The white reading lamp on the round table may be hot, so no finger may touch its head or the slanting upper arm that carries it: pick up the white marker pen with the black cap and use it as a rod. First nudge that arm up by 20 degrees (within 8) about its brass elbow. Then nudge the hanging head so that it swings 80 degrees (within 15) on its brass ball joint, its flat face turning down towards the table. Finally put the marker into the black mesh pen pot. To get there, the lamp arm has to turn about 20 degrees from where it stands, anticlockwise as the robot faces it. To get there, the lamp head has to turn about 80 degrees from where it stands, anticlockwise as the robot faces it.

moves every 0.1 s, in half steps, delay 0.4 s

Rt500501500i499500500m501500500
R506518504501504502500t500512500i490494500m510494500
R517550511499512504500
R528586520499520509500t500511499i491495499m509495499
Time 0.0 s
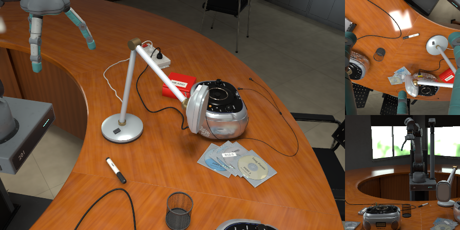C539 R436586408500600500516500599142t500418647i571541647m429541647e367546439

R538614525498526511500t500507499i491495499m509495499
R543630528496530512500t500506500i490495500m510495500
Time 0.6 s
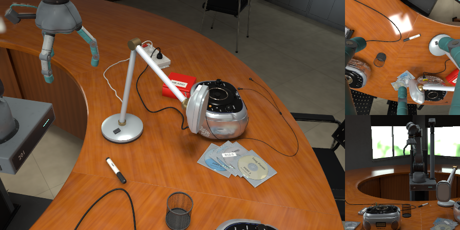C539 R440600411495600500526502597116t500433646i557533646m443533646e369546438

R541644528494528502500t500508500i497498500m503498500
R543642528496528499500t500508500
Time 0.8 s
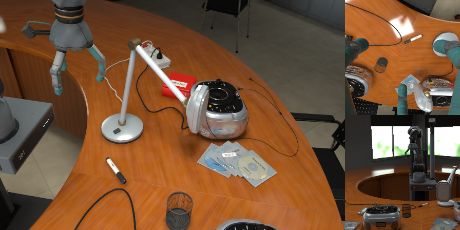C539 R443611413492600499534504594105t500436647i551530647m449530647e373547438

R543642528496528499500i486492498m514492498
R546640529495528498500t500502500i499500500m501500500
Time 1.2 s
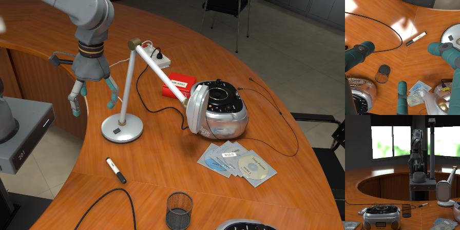C539 R450633418488599497548508588088t500446646i544525647m456525647e382550437

R545640533492530496500
R544640531492530496500
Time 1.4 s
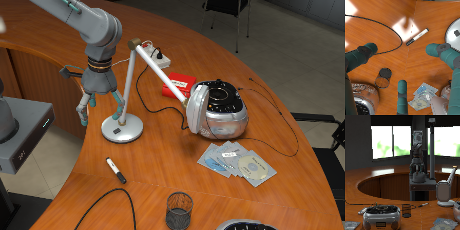C539 R454644420488599497554509584077t500449647i539522646m461522646e388552437

R542642530494530494500
R539644527494528494500i501500500m499500500
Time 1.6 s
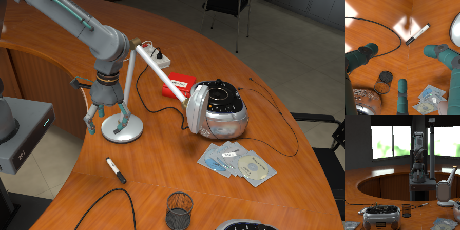C539 R457656423488599496561510579074t500452646i538522646m462522646e395554437

R533644523494526494500
R523632518496520495500
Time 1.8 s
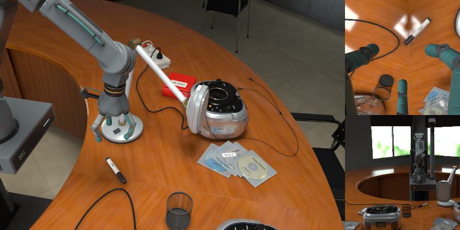C539 R461667425488599495567512573081t500451646i542524647m458524647e402558437

R514612510499514496500
R506578504499508498500
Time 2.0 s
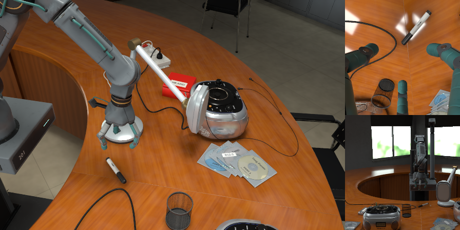C539 R464678427489599494573512567083t500451646i543525647m457525647e410563437

R501544502
R500518500
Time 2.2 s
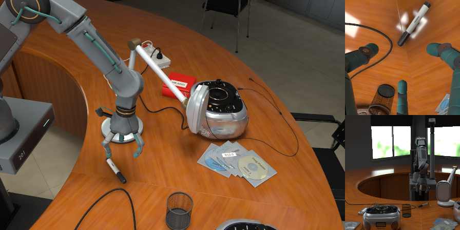C539 R467690429489599493578513562083t500451647i543525647m457525647e418569438

hold
hold
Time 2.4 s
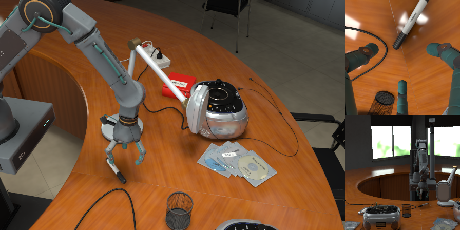C539 R468698430490599493580512559083t500451647i543525647m457525647e424574438

hold
hold
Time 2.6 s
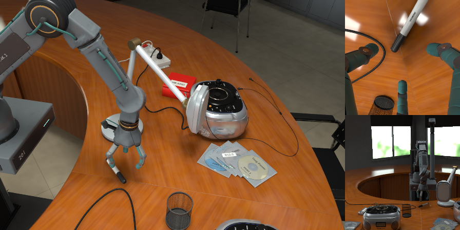C539 R468702430490599493581513558083t500451647i543525647m457525647e426577438

hold
R497496499
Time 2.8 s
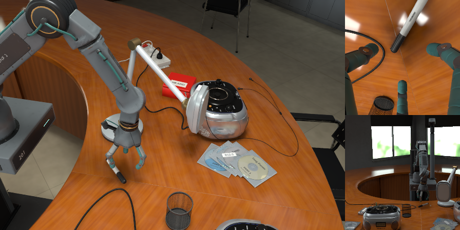C539 R468702430490599493581512558083t500451647i543525647m457525647e427578438

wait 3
R499500498t500501500i499500500m501500500
R497512499t500512500i490494500m510494500
R495524498
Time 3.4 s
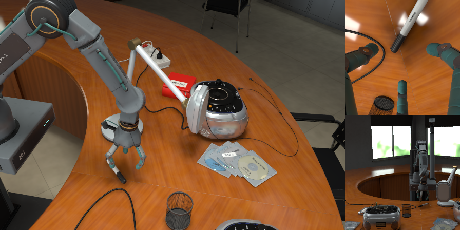C539 R468702430490599493581512558083t500451647i543525647m457525647e427577438

R494536496t500512500i490494500m510494500
R494540496t500511500i489494500m511494500
R494542496t500508498i489494497m511494497
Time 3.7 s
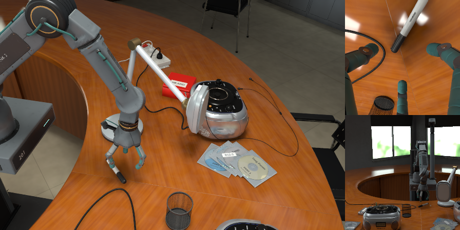C539 R468702430490599493581512558083t500451647i543525647m457525647e427577438

R492544496t500504500i496498500m504498500
R492542494t500509498i489494497m511494497
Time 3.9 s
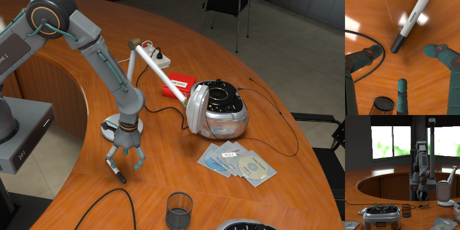C539 R468704430490599493581512558068t500459647i537521647m463521647e427578438

R492542494499500498500t500518494i479488491m521488491
R491542492t500503499i496497499m504497499
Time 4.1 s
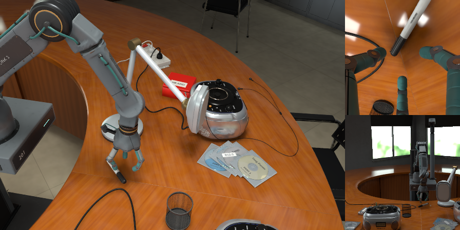C539 R468707430490599493581512558056t500465647i532518647m468518647e429580438

R489540491t500493503i507504503m493504503
R484538491
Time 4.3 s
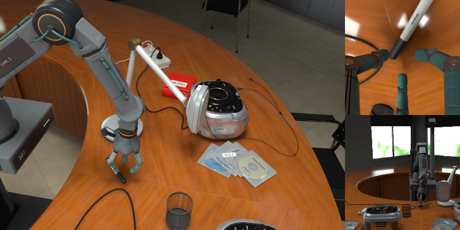C539 R467710429490599493581512558044t500469646i526515645m474515645e431582437

R484532491t500494502
R487522492
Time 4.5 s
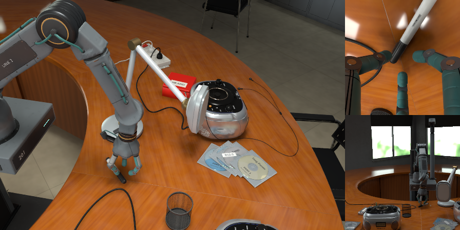C539 R467714429490599493581512558029t500477644i519511644m481511644e432584437

hold
hold
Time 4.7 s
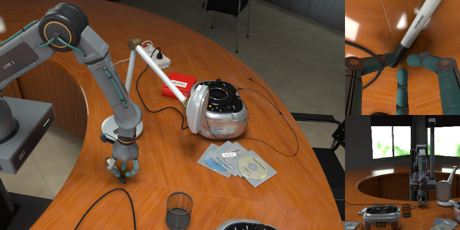C539 R466717429490599493581512558027t500476644i518510644m482510644e434586437

hold
Rt500505500i497497500m503497500
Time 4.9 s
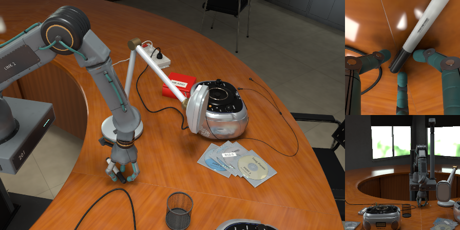C539 R465720428490599493581512558042t500470647i525514647m475514647e435588436

hold
hold
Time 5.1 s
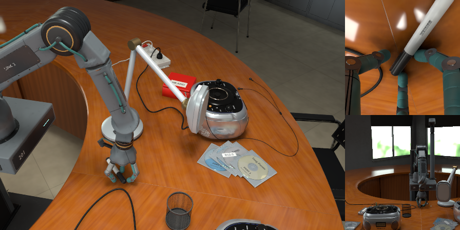C539 R464721427491599493581511558043t500470646i525515646m475515646e435588435

Rt500505500m503498500
Ri497498501m503498501
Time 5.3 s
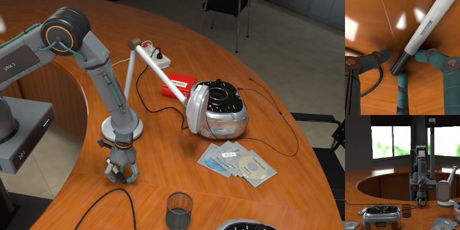C539 R464721427491599493581511558043t500470646i525516646m475516646e435588435

Rt500505500
Rt500505500i502501501m503498501
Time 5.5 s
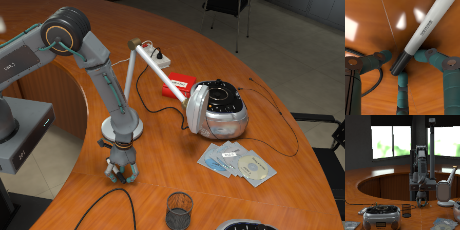C539 R464721427491599493581511558039t500474646i524515646m476514646e435588435

Rt500500501m504497500
Rt500505498i493496498m507495497
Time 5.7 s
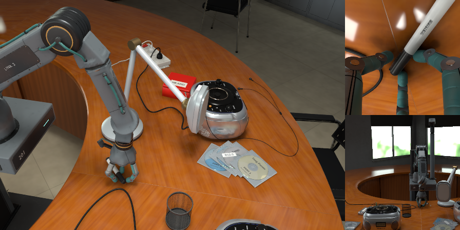C539 R464721427491599493581511558036t500476646i523514646m477514646e435588435

Rt500518491i477487489m522486488
R496506499501500502500t500529482i464479476m533480476
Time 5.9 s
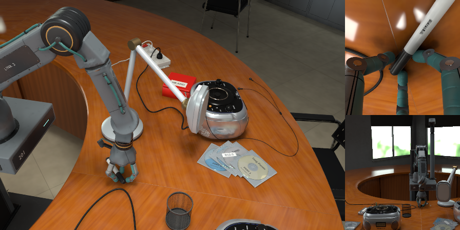C539 R464721427491599493581511558033t500478647i523513646m479513646e435588435

R497504499t500532479i465478473m532479474
Rt500533479i474480478m526480476
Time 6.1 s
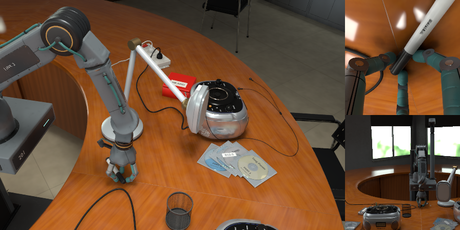C539 R465721427492599493581511558032t500479647i523513646m479513647e435588435

Ri479481480m523480478
hold
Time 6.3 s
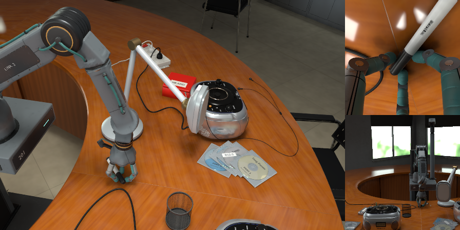C539 R464721427491599493581511558025t500480647i519513645m484511645e435588435

R500496500
R500494500
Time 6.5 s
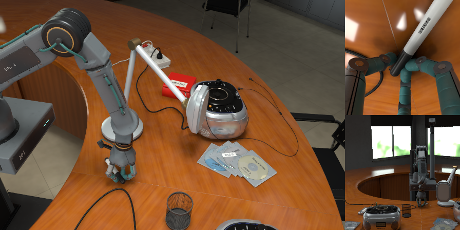C539 R464722427491599493581512558012t500481646i506510640m494510641e435589435

R500492500
R498488501
R500464500
R501438502502502499500
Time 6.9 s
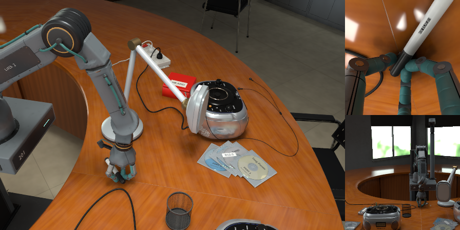C539 R464722427491599493581512558012t500481646i505510640m494510641e435589435

R504424507506508500500
R508426512513514500500
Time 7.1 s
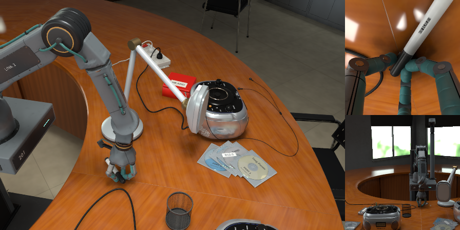C539 R464721427491599493581512558012t500481646i505510640m495510641e435588435

R515442520522522501500
R519458525530530500500
